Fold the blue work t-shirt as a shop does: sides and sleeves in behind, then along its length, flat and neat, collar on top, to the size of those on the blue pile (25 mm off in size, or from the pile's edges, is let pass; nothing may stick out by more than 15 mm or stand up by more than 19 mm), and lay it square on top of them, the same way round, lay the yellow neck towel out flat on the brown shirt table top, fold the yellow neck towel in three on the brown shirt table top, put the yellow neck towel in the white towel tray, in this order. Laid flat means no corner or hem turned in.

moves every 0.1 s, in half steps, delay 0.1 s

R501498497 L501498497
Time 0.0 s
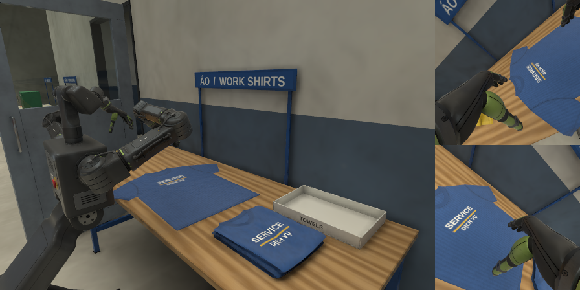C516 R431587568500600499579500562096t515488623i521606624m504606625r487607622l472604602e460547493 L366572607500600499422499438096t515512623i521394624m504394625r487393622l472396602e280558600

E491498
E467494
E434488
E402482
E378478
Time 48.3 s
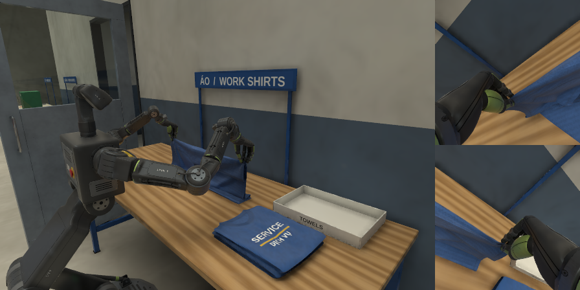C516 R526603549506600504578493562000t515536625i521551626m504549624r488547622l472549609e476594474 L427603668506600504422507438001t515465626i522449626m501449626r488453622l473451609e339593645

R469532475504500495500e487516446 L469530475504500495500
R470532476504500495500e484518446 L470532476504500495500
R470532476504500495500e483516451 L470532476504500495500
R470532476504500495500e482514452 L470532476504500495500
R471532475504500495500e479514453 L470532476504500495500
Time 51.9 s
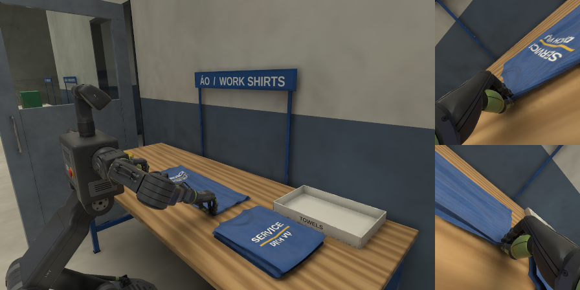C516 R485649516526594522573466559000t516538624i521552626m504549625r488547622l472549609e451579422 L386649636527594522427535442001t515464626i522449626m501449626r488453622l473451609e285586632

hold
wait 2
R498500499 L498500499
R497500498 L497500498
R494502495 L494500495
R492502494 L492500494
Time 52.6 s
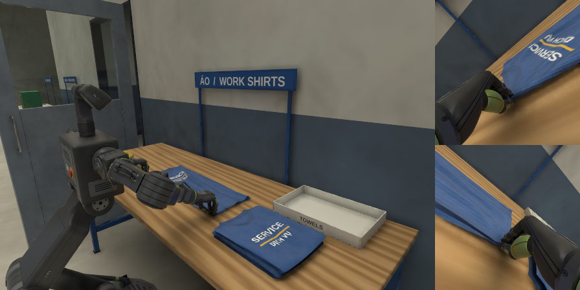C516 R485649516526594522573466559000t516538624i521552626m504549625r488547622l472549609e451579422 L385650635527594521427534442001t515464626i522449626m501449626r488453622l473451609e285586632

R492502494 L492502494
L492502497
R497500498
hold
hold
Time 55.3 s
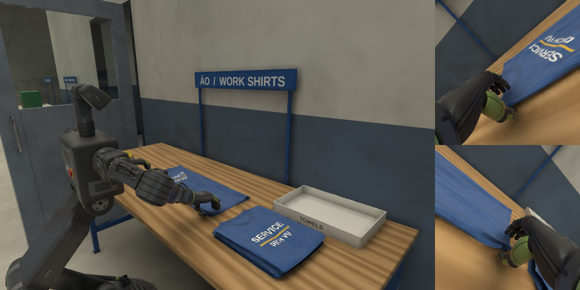C516 R483649514526594522573466559048t515515625i521579625m504578625r488579621l472581609e451576422 L384649634527594521427534441048t515485624i521422626m504422625r487421621l472419609e284583632

R495498496 L495500496
R495496496499500502500 L497498498498500503500
R497490498496500505500t500498500 L497498498t500503500
R502476501495500506500t500500499 L500496500t501501500
R503470502495500506500t501505499 Lt501497500
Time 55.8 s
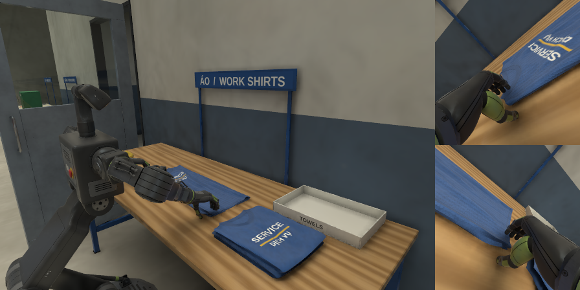C516 R482648513523595520574469560054t514509625i521579625m504578625r488579621l472581609e450574421 L382649633524595519426531441055t514491625i521422626m504422625r487421621l472419609e284581632

R503480502t501506500 Lt501494499
R502494501499500502500 Lt500494499
hold
Rt500501500
R502496501497500500500 L502496501499500502500
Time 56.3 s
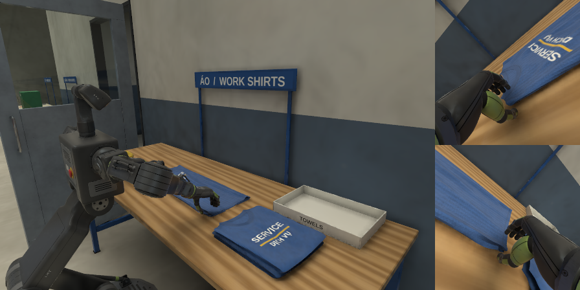C516 R482644514520596517575473560048t515515625i521579625m504578625r488579621l472581609e450571422 L383648633525595519426531441049t515485624i521422626m504422625r487421621l472419609e284581632

R503490502495500503500 L505490504496500505500
R508480506494502508500 L509482507493500509500
R514470511490502513500 L513472510489500514500
R516466518486498514500 L520464510486502517500
R517470524486490514500 L527464508488510519500
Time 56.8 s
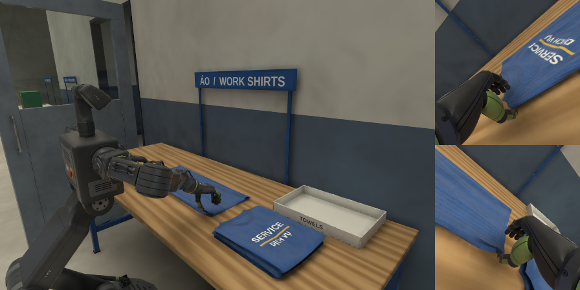C516 R484640515515598512577481561048t515515625i521579625m504578625r488579621l472581609e451572422 L384645635518597514424523439048t515485624i521422626m504422625r487421621l472419609e285582632

R518476532489482511500 L534466502490520515500
R519480543491476508500e523620541 L542468495493528512500
R518484555493472505500e531602560 L548472487494530511500
R516486564493472505500 L553478481495532509500e561556520
R514490567493472505500 L554482474495532509500e571548520
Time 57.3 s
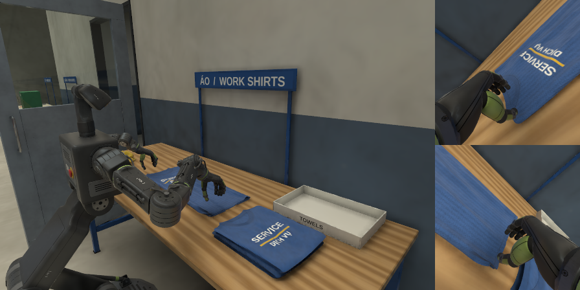C516 R488634524505600504567494574048t515515625i521579625m504578625r488579621l472581609e456599430 L394636634506600504412507454048t515485624i521422626m504422625r487421621l472419609e293594636

R511490567495472503500 L550486468495532509500
R506494566495472503500 L541490464497532508500
R503496564497470500500 L534496460498532503500
R500498561501470498500 L529498460500532500500
R499498563502470497500 L528498458500532500500
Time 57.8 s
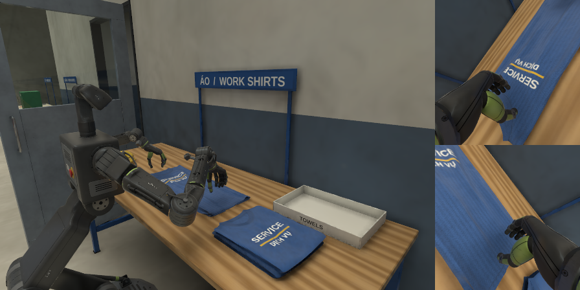C516 R491632543500600499544501590048t515515625i521579625m504578625r488579621l472581609e465611453 L406633625499600500401499483048t515485624i521422626m504422625r487421621l472419609e311604640

R496498566502470497500 L529498457500532500500
R494500566501470498500 L529500457498532499500
R492500568501470498500 L528500455498532499500
R488500570502470497500 L528500455500532500500
R488500570501472496500 L529500454500532500500
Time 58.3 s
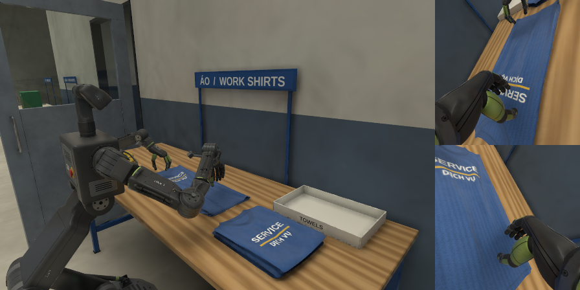C516 R490633561502600500517499599048t515515625i521579625m504578625r488579621l472581609e469614470 L415633614499600500401500514048t515485624i521422626m504422625r487421621l472419609e322609640

R487500571500472497500 L528500451500532500500
R486500573501470498500 L530500450498532499500
R484502572501470498500 L531500448498532499500
R483502573502470497500 L529500447501534498500
R483502573502470497500 L529502447501534498500
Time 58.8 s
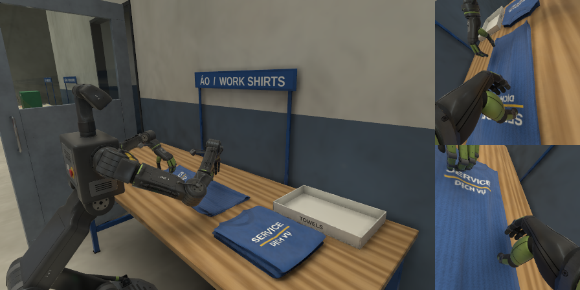C516 R487634581503600501488499599048t515515625i521579625m504578625r488579621l472581609e470612491 L423634600499600499410500543048t515485624i521422626m504422625r487421621l472419609e337612639

R483506573501470498500 L532504444500532500500
R483514573500470497500 L531512438500532500500
R481520572501472496500 L530520437498532499500
R481526566502474497500 L524526440498528499500
R482526555501478498500 L519526446500522500500
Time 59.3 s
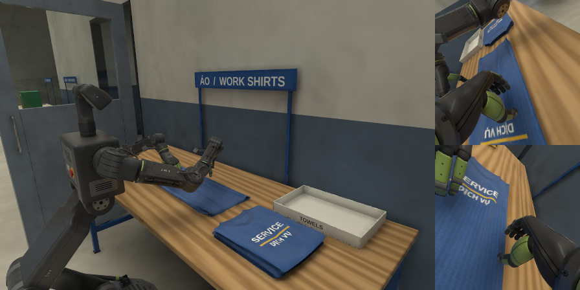C516 R483637602505600503461499592048t515515625i521579625m504578625r488579621l472581609e466608512 L432637585500600500428500569048t515485624i521422626m504422625r487421621l472419609e353615634

R486518540501484498500 L514520460500516500500
R491510524501490498500 L509512476500510500500
L501504488
R497498500
L500498497
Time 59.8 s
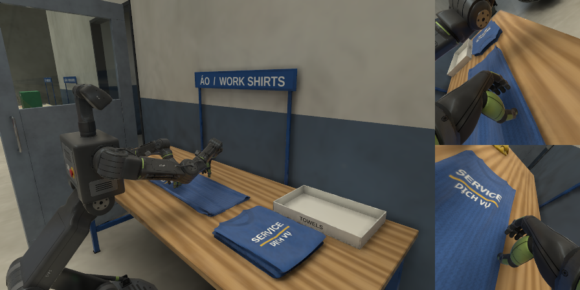C516 R480642612505600504449499586048t515515625i521579625m504578625r488579621l472581609e461604524 L435642576499600500438500578048t515485624i521422626m504422625r487421621l472419609e360618630

hold
hold
hold
R498498496
hold
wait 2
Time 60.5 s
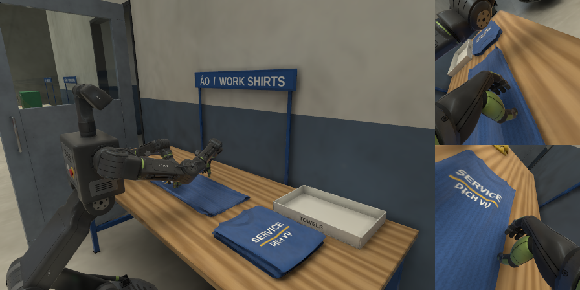C516 R480642611505600504449499586048t515515625i521579625m504578625r488579621l472581609e461604524 L435642576499600500438500578048t515485624i521422626m504422625r487421621l472419609e360618630

R498500499t500496500i500504500m500504500r500504500l500504500 L497500498t500504500i500496500m500496500r500496500l500496500
R497504498 L497506498
R497512498i500503500 L498512499
R500518497 L498516499
R498522499 L498522499
R498522499 L498524499
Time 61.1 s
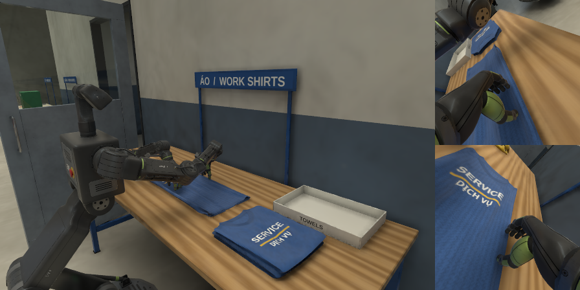C516 R480646611505600504449499586055t515512625i521582625m504582625r488582621l472585609e461606524 L435645576499600500438500578056t515489624i521418626m504418625r487417621l472415609e359619629

R498520499 L498522499
R500518497 L498518499
R500514497 L498514499
R498508499 L498510499
R498502499
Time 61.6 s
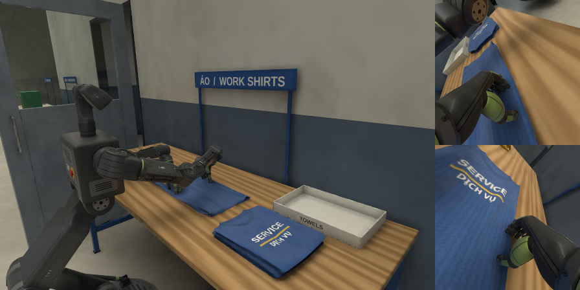C516 R480651611505600504449499586056t515512625i521582625m504582625r488582621l472585609e459608524 L435651576499600500438500578056t515489624i521418626m504418625r487417621l472415609e357622628

hold
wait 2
R498504499 L498506499m501499501
R498508499 L498508499t500500501
L498508499
Li500500499
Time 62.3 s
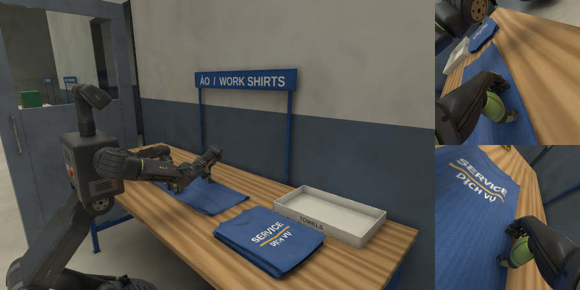C516 R480651612505600504449499586056t515511625i521582625m504582625r488582621l472585609e459608524 L435651575500600500438500578056t515489624i521418626m504419625r487417621l472415609e357622628

R500508497500500500500t500501499 Lm500498500
hold
Li500499500
Rt500501500
Lm500497501
Rt500506501i500496500m500496500r500495500l500495500 Lt500496500i500505501m500503501r500505500l500505500
R500506497i500495500m500495500l500494500 L498506499m500504501
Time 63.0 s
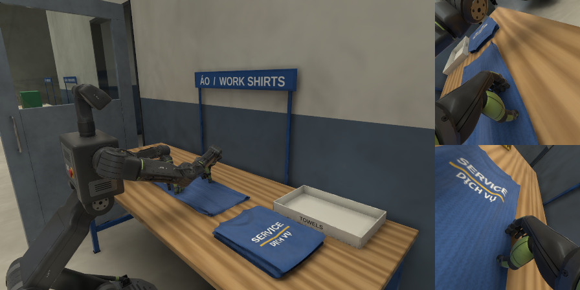C516 R480651611506600504449499586056t515511624i521582625m504582625r488582621l472585609e459608524 L435651575500600500437500578056t515489625i521418625m504418625r487417621l472415609e357622628

Rm500495500r500495500 Lm500505500r500505500l500505500
R500506497i500495500m500495500r500495500l500494500 Li500505500m500505500r500505500l500505500
Rt500505500i500495500m500495500r500495500l500494500 L497506500i500505500m500505500r500505500l500505500
Ri500495500m500495500r500495500l500494500 Lt500495499i500506499m500505500r500505500l500505500
Rt501500500i500495500m500495500r500495500l501494500 Li500506500m500505500r500505500l500505500
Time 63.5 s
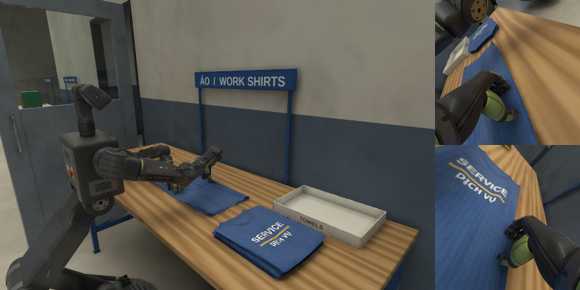C516 R480651611506600504449499586047t515513625i521577625m504575625r488574621l472575609e459608524 L435651575500600500438500578050t515488625i521423626m504424625r487425621l472424609e357622628

Rt500499500i500495500m500495500r500496500l501494500 Lt500494500i500505500m500505500r500505500l500505500
Ri500495500m500495500r500496500l500495500 Lt500495500i500505500m500505500r500505500l500505500
Ri500494500m500495500r500496500l500495500 Lt500495500i500506500m500505500r500505500l500505500
Ri500494500m500495500r500496500l500495500 Lt500494500i500506500m500505500r500505500l501505500
Ri500494500m500495500r500496500l500495500 Lt501494500i500506500m500505500r500505500l501505500
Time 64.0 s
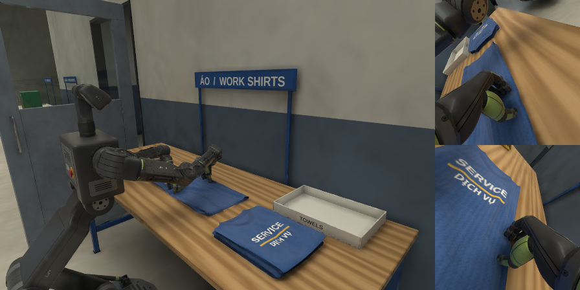C516 R480651612506600504449499586042t515513624i521571626m504567625r488568621l472567609e459608524 L435651575500600500438500578039t514483624i521430626m504430625r487433621l472431609e357622628

Ri500493500m500495500r500496500l500495500 Lt501494500i500506500m500505500r500505500l500505500
Ri500493500m500495500r500496500l500495500 Lt501493500i500506500m500505500r500505500l500505500
Ri500493500m500495500r500496500l500495500 Lt501493500i500506500m500505501r500505500l500505500
Ri500492499m500495500r500496500l500495500 Lt500493499i500507499m500505500r500505500l500505500
Ri500492499m500495500r500496500l500495500 Lt500492500i500507500m500505500r500505500l500505500
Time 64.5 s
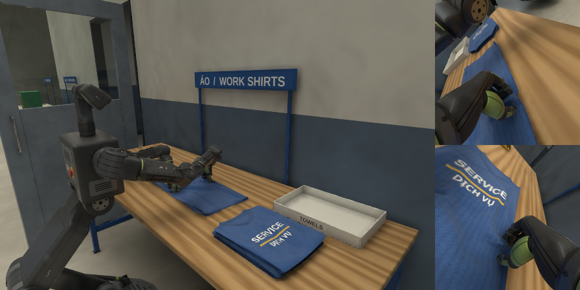C516 R480651612506600505449499586034t515512624i521563626m504560625r488562621l472559609e459608524 L435651575500600500438500578025t515478625i521438626m504437625r487440621l472439609e357622628

Ri500492499m500495500r500496500l500495500 Lt500493500i500506500m500505500r500505500l500505500
Ri500494500m500495500r500496500l500495500 Lt500493500i500506500m500505500r500505500l500505500
Ri500494500m500495500r500495500l501495500 Lt501492499i500508499m500505500r500505500l500505500
Ri500493499m500495500r500495500 Lt501491500i500508499m500506500r501505500l500505500
Ri500492498m500494500r500495500 Lt501496500i499508498m500506500r501505500
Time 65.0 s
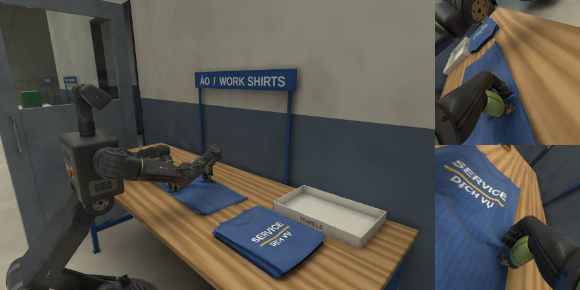C516 R480651612506600505449499586026t515513624i521555626m504552626r488555621l472551609e459608524 L435651575500600500438500578012t514471625i522446626m504444626r487448622l472447609e357622628

Rt501514499m500498499r500493500l500499500 Lt501497499m500506499
Rt502530495i499489496m501495497r500495500 Li499503499m500507499l501501500
Rt504543488i498483492m501492495 Lt501486497i499505498m501503498
Rt505540485i498480490m501490495 Lt503471491i499512495m501505497
Rt505537485 Lt505459483i498519491m501508495
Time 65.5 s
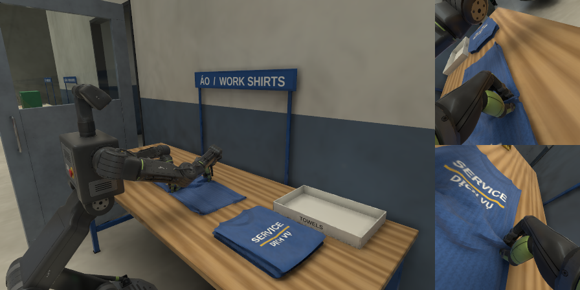C516 R480651611506600504449499586004t515527624i521546624m504547624r488547622l472549609e459608524 L435651575500600500438500578007t514472625i521450625m504449626r488452622l472451609e357622628

Rm501490495 Lt506456479i498521490m501509495
Rt505538484i498481490 Lm501510495
Lt506457479
Li498522489
Rt505538484
hold
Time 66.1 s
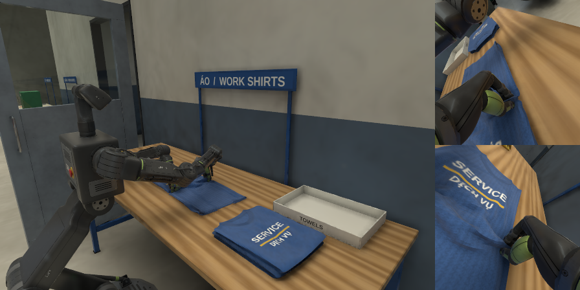C516 R480651612506600504449499586003t514528624i521546624m504547625r488547622l472549609e459608524 L435651576500600500438500578003t514468625i521450625m505450625r488451622l473451609e357622628

Rt505538483
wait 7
R498498499 L500500497
R497488500 L499490494
R496474502 L502476491
R496460502 L502462491r500502499
R496450502 L500452490
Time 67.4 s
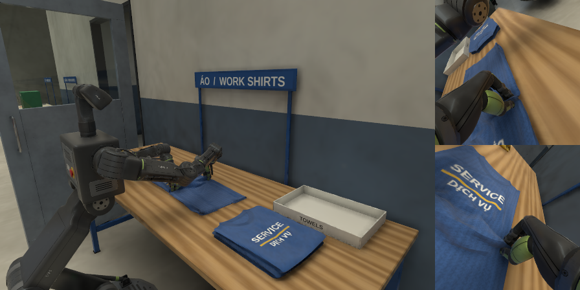C516 R480648612506600504449499586003t514528624i521546624m504547625r488547622l472549609e459607524 L436648575499600500438500578003t514467625i521450626m506449625r488451622l473451609e358621629

R494446501500498500500 L497446490
R493444499499496502500 L495446491
R490446497 L493446489
R488446493499496502500 L491448488
R486446492499496502500 L487446487
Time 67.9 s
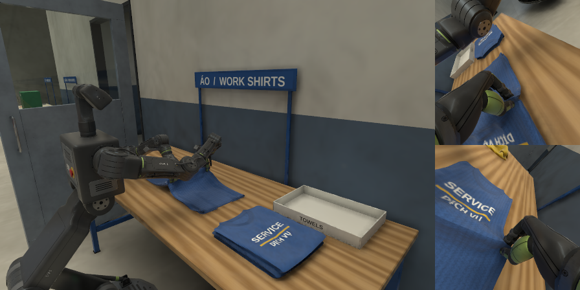C516 R478634612505600504447499585003t515528624i521546624m504547625r488547622l472549609e461601526 L435634573499600500438500578003t514467625i521450626m506449625r487452622l473451609e363616630

R483446489499496502500 L486446486
R483448486497496500500 L486448486
R484448488499496502500 L486448486
R484448488499496502500e508474499 L486448486
R484448488499496502500 L484448485
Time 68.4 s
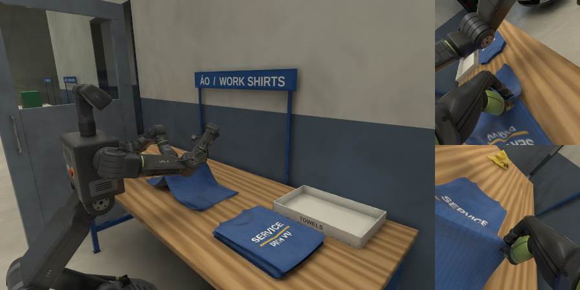C516 R474620610503600502444500583003t515528624i521547624m504547625r488547622l472549609e463596525 L431620570499600500438500578003t514467625i521450626m506449625r487452622l473451609e367609631

R484448488498496503500 L484448488
R484448488 L484448488
R483448486499498502500 L483448486500502500500
R483448486499498502500 L484448485
R483450486498498503500 L484450485
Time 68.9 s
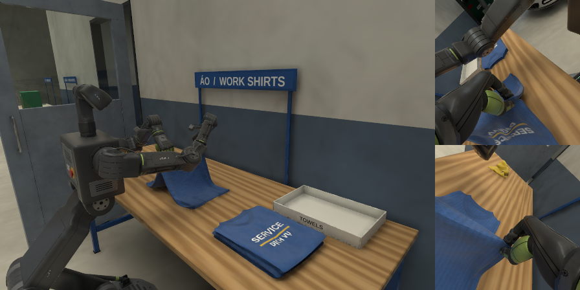C516 R470606607502600501442500581003t515528624i521547624m504547625r488547622l472549609e464590525 L427606567500600500438500579003t514467625i521449626m506449625r487452622l473451609e371601632

R483454486 L484454488
R484460488499498502500 L486460489
R489468491e503478500 L487470490
R492478494e502480497 L492478494e503482502
R497490495e502490497 L495488496
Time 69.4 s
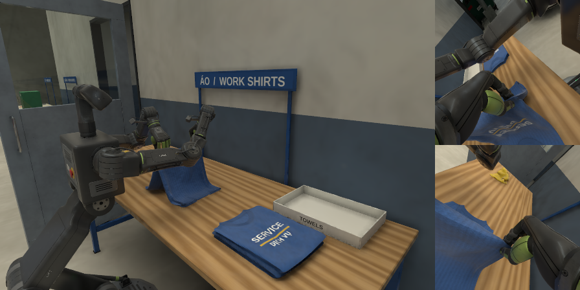C516 R467596604500600500441500581003t515528624i521547624m504547625r488547622l472549609e465585525 L424596564499600500438500579003t514467625i521449626m506449625r487452622l473451609e375594631

hold
hold
hold
hold
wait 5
R498494499 L498496499
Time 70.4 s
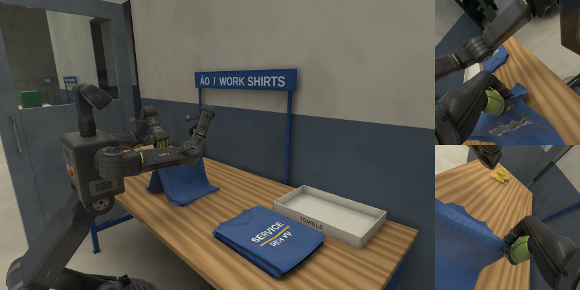C516 R467596604500600500441500581003t515528624i521547624m504547625r488547622l472549609e465583524 L424595564499600500438500578003t514467625i521449626m506449625r487452622l473451609e375592632

R498484499e498484503 L498486499e500490500
R497470498e498470503 L498470499e500474500
R497456498e499456502 L500456497e499460502
R497448498e498448503 L498448496e500452500
R498440499e498442506 L497440498e502446501
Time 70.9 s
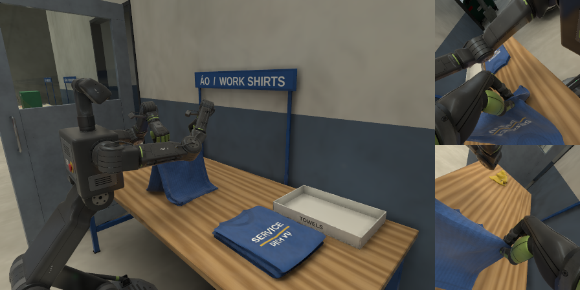C516 R466589604500600500441500581003t515528624i521547624m504547625r488547622l472549609e465578524 L424588564499600500438500578003t514467625i521449626m506449625r487452622l473451609e375587632

R498444499e498446506 L498444499e502450501
R497452498e498452503 L498452499e500458500
R498456496e498456503 L498456499e500460500
R500454497e499454502 L498454499e499458502
R498458499e499456502 L497460498e497462500
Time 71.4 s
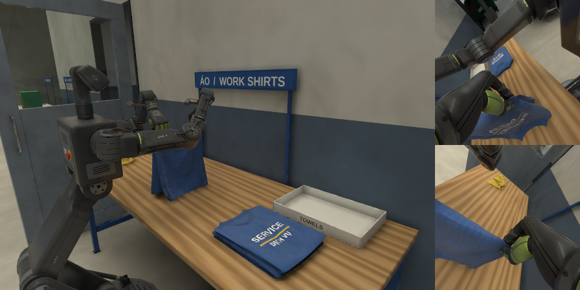C516 R467575604500600500441500581003t515528624i521547624m504547625r488547622l472549609e465564525 L424575564499600500438500578003t514467625i521449626m506449625r487452622l473451609e376573631

R497458498e498456503 L497458498e497462500
R497456498e498456503 L498456499e499458502
R497462498e499460502 L498462499e497464500
R498474496e500470500 L497474498e497474500
R500488497 Le496488502
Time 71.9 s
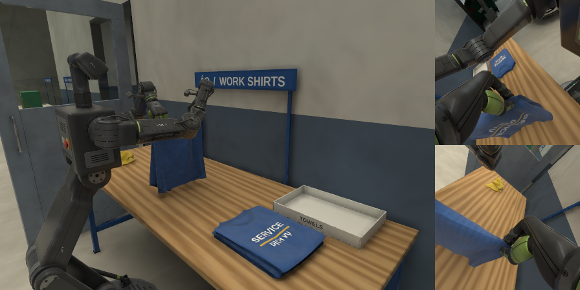C516 R466564604500600500441500581003t515528624i521547624m504547625r488547622l472549609e465553524 L424564564499600500438500578003t514467625i521449626m506449625r487452622l473451609e375562632

R498496499
hold
hold
R497496498
L500496497
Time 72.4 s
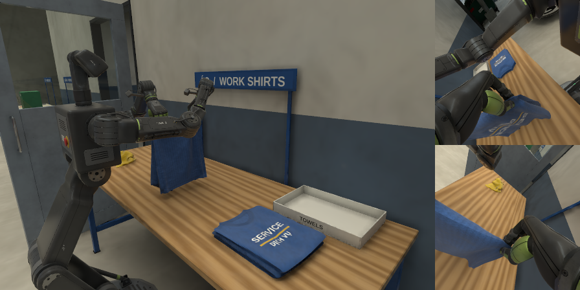C516 R467564604500600500441500581003t515528624i521547624m504547625r488547622l472549609e466552524 L424564564499600500438499578003t514467625i521449626m506449625r487452622l473451609e375561632

hold
hold
hold
hold
hold
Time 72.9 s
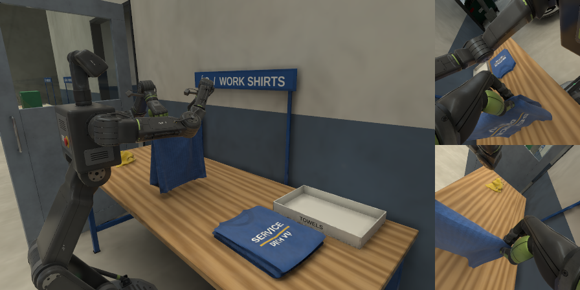C516 R467564604500600500441500581003t515528624i521547624m504547625r488547622l472549609e466552524 L424564564499600500438500578003t514467625i521449626m506449625r487452622l473451609e375560632

hold
hold
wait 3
B500499500
B500493500
B501483500
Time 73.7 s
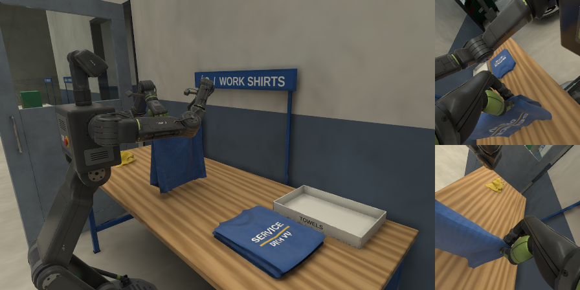C516 R467564604500600500441500581003t515528624i521547624m504547625r488547622l472549609e466552524 L424564564499600500438500578003t514467625i521449626m506449625r487452622l473451609e375560632

B501471500
B501461500
B501453500
B502447500
B502443500
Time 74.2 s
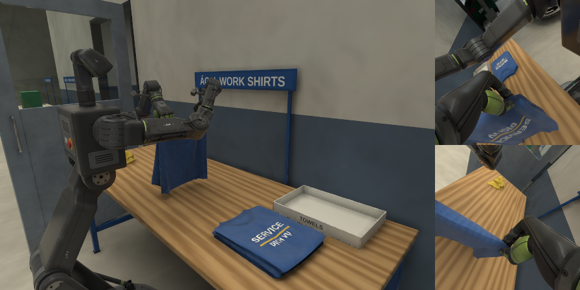C516 R478564591500600500441500581003t515528624i521547624m504547625r488547622l472549609e477552511 L435564551499600500438500578003t514467625i521449626m506449625r487452622l473451609e387560618

B502441501
B502441501
B502444500
B501448500
B501454500
